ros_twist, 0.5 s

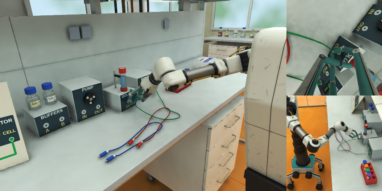R 704 -138 49, 67 13 -73, 71 13 69, 34, tips 0 53 154, 7 -5 194, -8 -5 194. Camera -66 409 476, 72 -58 -38, -64 -77 -4

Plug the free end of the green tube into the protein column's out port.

twist: {linear: {x: 0.023, y: 0.007, z: 0.006}, angular: {x: 0.00, y: 0.00, z: 0.00}}
gripper: {position: 0.021}
thumb: {thumb_x: 0.000, thumb_y: 0.000, thumb_z: 0.000}
index: {index_x: 0.004, index_y: 0.002, index_z: 0.002}
middle: {middle_x: -0.004, middle_y: 0.004, middle_z: 0.002}
